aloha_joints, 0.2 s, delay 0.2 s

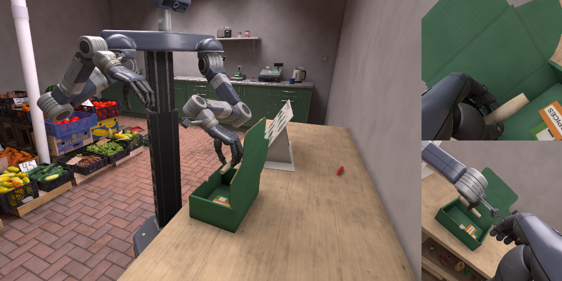R joints 78 63 -53 130 92 -88 -3, 358 -198 344, 12 12 -99, 69 70 17, 76, tips 15 1 124, 21 92 126, 4 92 125, -12 93 122, -27 94 107. L joints 7 46 -68 86 -8 -103 84, 542 56 152, 18 12 -98, -83 -51 -22, 16, tips 15 -29 125, 21 -60 126, 4 -61 125, -12 -60 121, -27 -56 109. Torso joints 664. Base. Camera 1165 -332 503, -84 42 -34, 45 89 1
[0.122, 0.802, -1.184, 1.500, -0.139, -1.798, 1.466, 0.17, 0.015, -0.029, 0.125, 0.021, -0.060, 0.126, 0.004, -0.061, 0.125, -0.012, -0.060, 0.121, -0.027, -0.056, 0.109, 1.362, 1.101, -0.917, 2.265, 1.605, -1.537, -0.044, 0.79, 0.015, 0.001, 0.124, 0.021, 0.092, 0.126, 0.004, 0.092, 0.125, -0.012, 0.093, 0.122, -0.027, 0.094, 0.107, 0.664, 0.000, 0.000, 0.000]

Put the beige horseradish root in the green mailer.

[0.067, 0.813, -1.160, 1.425, -0.150, -1.799, 1.521, 0.01, 0.015, -0.041, 0.122, 0.021, -0.053, 0.124, 0.004, -0.059, 0.125, -0.012, -0.057, 0.120, -0.027, -0.056, 0.109, 1.363, 1.100, -0.917, 2.265, 1.606, -1.537, -0.045, 0.79, 0.015, 0.001, 0.124, 0.021, 0.092, 0.126, 0.004, 0.093, 0.125, -0.012, 0.092, 0.122, -0.027, 0.094, 0.108, 0.664, 0.000, 0.000, 0.000]
